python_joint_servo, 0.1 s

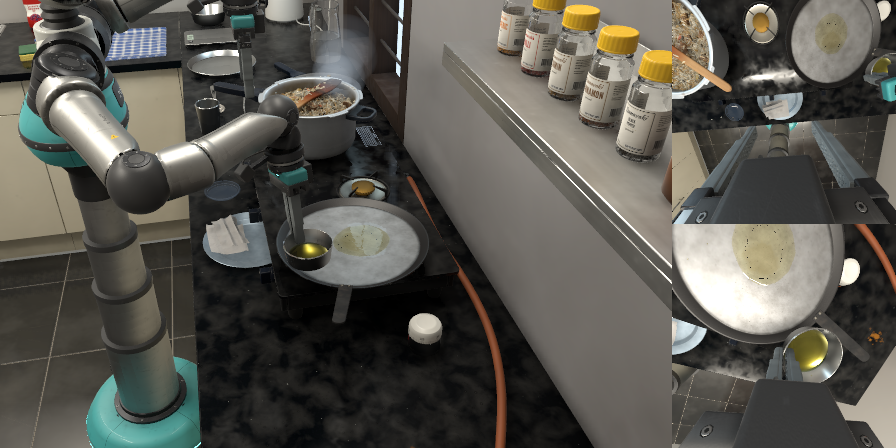R joints 66 68 -68 111 -108 95 -158, 384 -318 1108, 8 -15 -99, 31 -94 17, 4. L joints 110 9 -81 93 -69 101 -93, 334 -62 1306, 0 0 -100, 0 -100 0, 80. Torso joints 428. Camera 256 -1272 1807, 17 80 -57, 98 -21 -1
right.servo_j([1.151, 1.190, -1.189, 1.944, -1.883, 1.654, -2.750])
right.gripper.move(0.004)
left.servo_j([1.920, 0.162, -1.413, 1.615, -1.209, 1.758, -1.626])
left.gripper.move(0.080)
torso.move(0.428)

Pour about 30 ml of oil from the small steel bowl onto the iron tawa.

right.servo_j([1.079, 1.342, -1.197, 2.005, -1.878, 1.558, -2.808])
right.gripper.move(0.000)
